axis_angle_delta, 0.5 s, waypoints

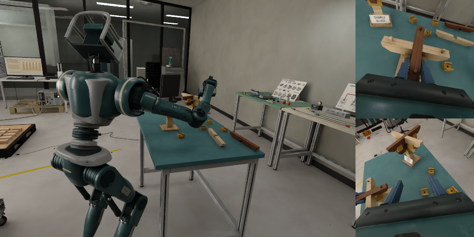R 642 -336 1051, 70 43 -57, 52 -85 0, 64. L 522 -86 938, 58 -56 -59, -70 -72 -1, 27. Base. Camera -681 -836 1325, 84 45 -30, 48 -88 5

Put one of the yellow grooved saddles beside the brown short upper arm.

right position: 0.2 0.0 -1.6
left position: 0.0 0.0 1.5; rotation: 0.44 0.90 -0.04 0.2; gripper: 3.8
base: 0.0 0.0 0.0
